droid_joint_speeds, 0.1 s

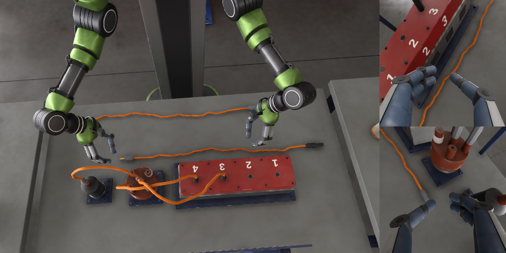R joints 26 -2 82 28 -106 -13, 447 -259 102, 47 38 -80, 84 -46 28, 26, tips 0 -22 145, 12 21 147, -12 21 146. L joints 26 -7 88 26 -105 -14, 422 251 102, 48 -35 -80, -84 -43 -32, 25, tips 0 22 145, 12 -21 147, -12 -20 147. Torso joints 830. Base. Camera 780 28 1040, -41 0 -91, 6 100 -3

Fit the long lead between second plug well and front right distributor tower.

[-0.45, 0.11, -0.13, -0.45, -0.06, 0.32, 0.80, 0.000, 0.000, 0.000, 0.000, 0.000, 0.000, 0.000, 0.000, 0.000, 0.18, 0.41, -0.39, -0.78, -0.26, -0.35, 0.80, 0.000, 0.000, 0.000, 0.000, 0.000, 0.000, 0.000, 0.000, 0.000, 0.000, 0.000, 0.000, 0.00]
